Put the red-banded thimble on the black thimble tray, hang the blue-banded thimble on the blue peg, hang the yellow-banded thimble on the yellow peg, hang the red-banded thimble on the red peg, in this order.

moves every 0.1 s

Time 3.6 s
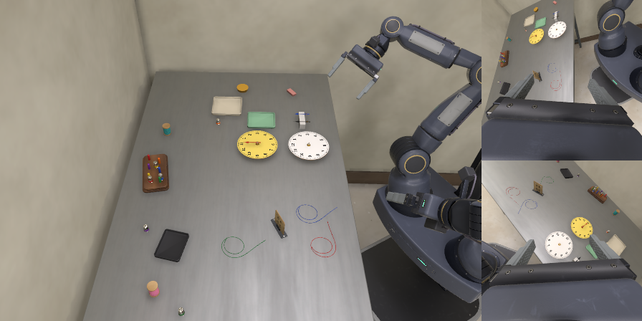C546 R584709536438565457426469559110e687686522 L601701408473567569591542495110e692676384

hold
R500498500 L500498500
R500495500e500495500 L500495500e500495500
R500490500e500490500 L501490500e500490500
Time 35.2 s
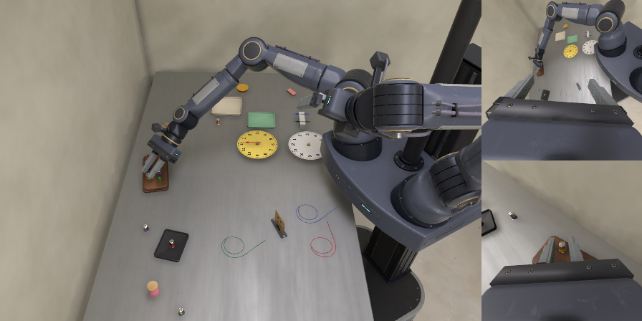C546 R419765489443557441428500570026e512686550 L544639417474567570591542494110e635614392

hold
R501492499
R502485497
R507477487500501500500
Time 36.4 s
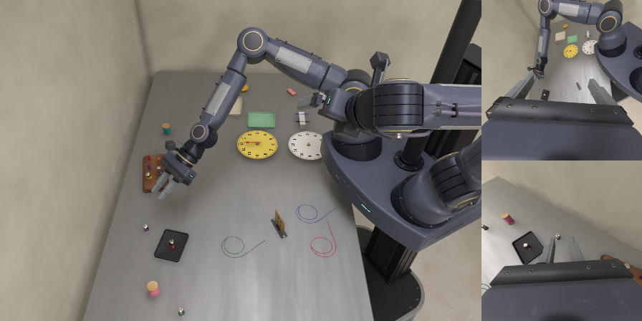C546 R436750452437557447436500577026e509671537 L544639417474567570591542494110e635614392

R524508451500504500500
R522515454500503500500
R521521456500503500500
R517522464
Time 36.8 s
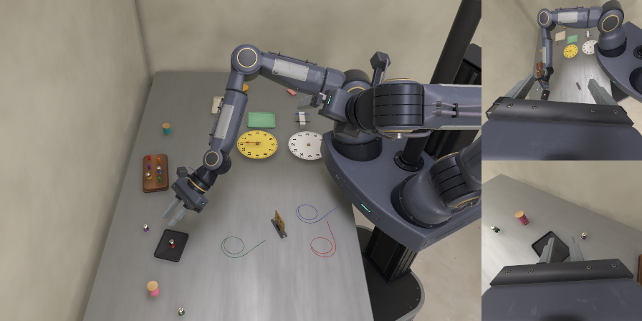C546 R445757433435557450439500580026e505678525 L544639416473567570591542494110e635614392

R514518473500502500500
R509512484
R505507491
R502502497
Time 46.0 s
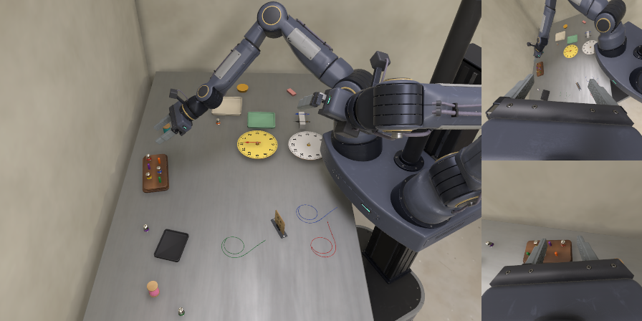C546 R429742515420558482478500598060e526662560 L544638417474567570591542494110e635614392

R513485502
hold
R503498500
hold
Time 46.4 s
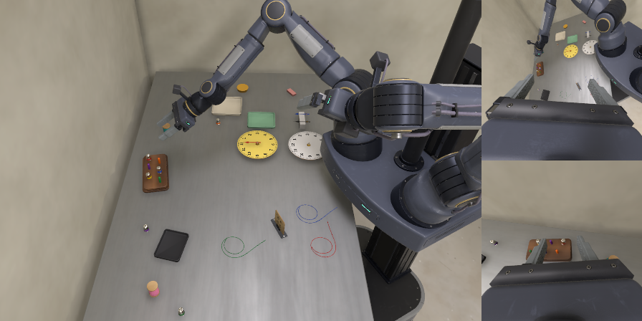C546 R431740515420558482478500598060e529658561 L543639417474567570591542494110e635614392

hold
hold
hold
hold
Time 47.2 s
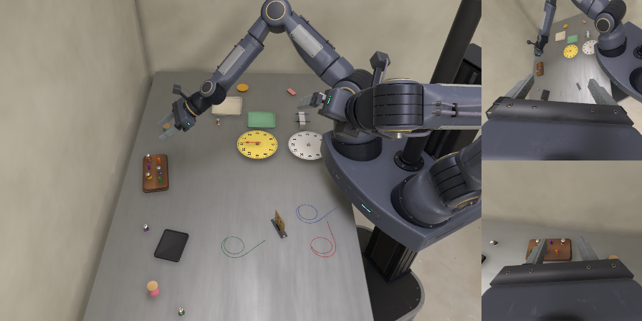C546 R431740515420558482478500598060e529658561 L544639417474567570591542494110e635614392

hold
hold
hold
hold
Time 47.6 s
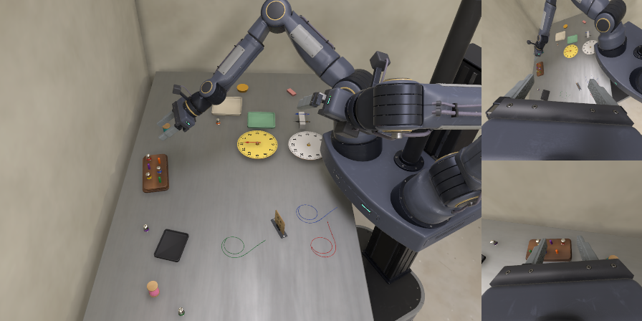C546 R430740515420558482478500598060e529658561 L544639417474567570591542494110e635614392

hold
hold
hold
hold
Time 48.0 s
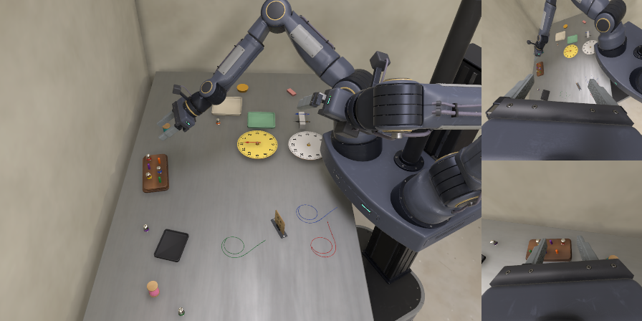C546 R430740515420558482478500598060e529658561 L544639417474567570591542494110e635614392

hold
hold
hold
hold
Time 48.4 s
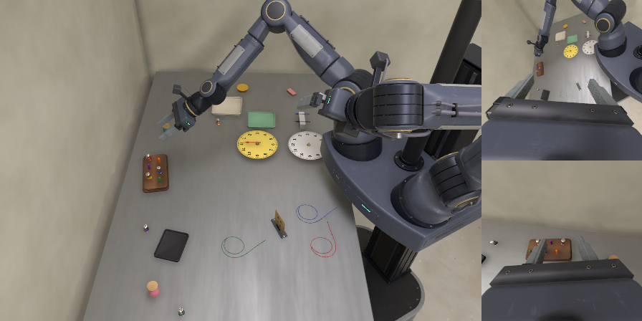C546 R430740515420558482478500598060e529658561 L544639417474567570591542494110e635614392

done
